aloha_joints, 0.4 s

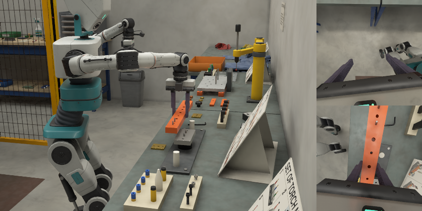R joints 102 41 -105 87 -81 83 -29, 523 -240 111, 0 1 -100, 96 -30 0, 50. L joints 102 91 -73 128 -71 113 32, 284 386 228, 0 0 -100, -14 -99 0, 128. Torso joints 351. Base. Camera 326 -1920 649, 5 96 -28, 100 -6 -1
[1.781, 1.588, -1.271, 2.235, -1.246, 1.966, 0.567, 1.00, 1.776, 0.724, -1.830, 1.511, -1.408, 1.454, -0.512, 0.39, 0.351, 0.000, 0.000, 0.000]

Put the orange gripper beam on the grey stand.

[1.781, 1.593, -1.271, 2.237, -1.246, 1.965, 0.565, 1.00, 1.833, 0.889, -1.827, 1.461, -1.405, 1.536, -0.717, 0.31, 0.352, 0.000, 0.000, 0.000]
